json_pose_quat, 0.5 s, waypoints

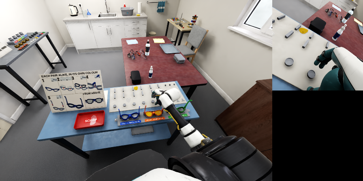R 466 -364 66, 10 16 -98, 97 -23 6, 53, tips 15 13 125, 24 81 126, 6 81 126, -10 40 66, -21 39 59. Base. Head -23 47. Camera 63 -36 714, 63 -26 -73, -39 -92 0
{"arm": {"position": [0.466, -0.364, 0.066], "rotation": [0.034, -0.779, -0.620, -0.089], "gripper": 0.053, "thumb": [0.015, 0.013, 0.125], "index": [0.024, 0.081, 0.126], "middle": [0.006, 0.081, 0.126], "ring": [-0.010, 0.040, 0.066], "little": [-0.021, 0.039, 0.059]}, "base": [0.000, 0.000, 0.000], "head": [-0.400, 0.822]}

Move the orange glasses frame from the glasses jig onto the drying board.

{"arm": {"position": [0.405, -0.279, 0.063], "rotation": [0.034, -0.748, -0.656, -0.097], "gripper": 0.054, "middle": [0.006, 0.081, 0.125]}}
